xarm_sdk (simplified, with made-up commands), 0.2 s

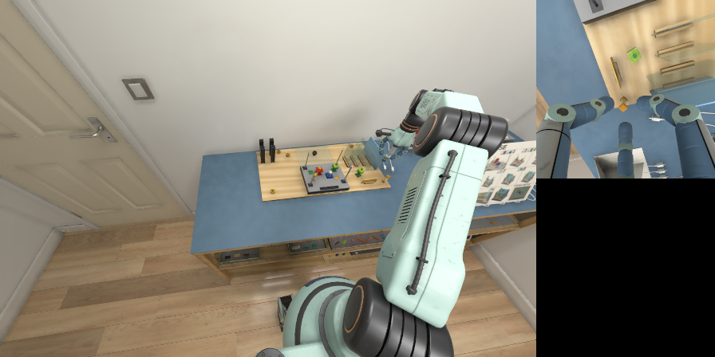R 531 -400 184, -1 2 -100, 69 -72 -2, 32, tips 0 -24 146, 21 12 147, -21 12 147. Base. Head -7 53. Camera 41 200 764, 60 -8 -80, -13 -99 0
arm.set_servo_cartesian([531.4, -399.8, 184.0, -178.9, -0.3, 43.9])
arm.set_gripper_position(191)
arm.move_thumb(0.0, -24.2, 146.4)
arm.move_index(20.7, 11.6, 146.7)
arm.move_middle(-20.8, 11.9, 146.7)
base.move(0.0, 0.0, 0.0)
head.move(-7.4, 53.0)

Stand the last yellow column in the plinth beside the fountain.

arm.set_servo_cartesian([514.4, -446.3, 158.6, -179.6, 0.2, 39.6])
arm.set_gripper_position(195)
arm.move_thumb(0.0, -24.4, 146.4)
arm.move_index(21.1, 11.7, 146.8)
arm.move_middle(-21.2, 11.9, 146.8)
base.move(-0.1, -0.1, 0.0)
